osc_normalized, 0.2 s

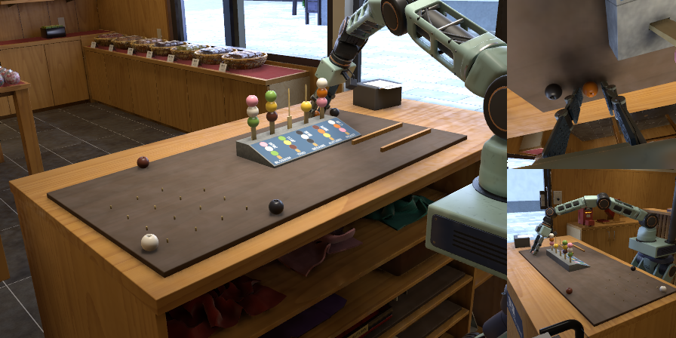R 781 -274 40, 49 2 -87, -4 100 0, 41. Base. Camera -357 881 468, 73 -58 -35, -63 -77 -5

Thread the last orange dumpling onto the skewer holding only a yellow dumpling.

[0.000, 0.000, 0.003, 0.000, 0.000, -0.007, 0.41, 0.000, 0.000, 0.000]
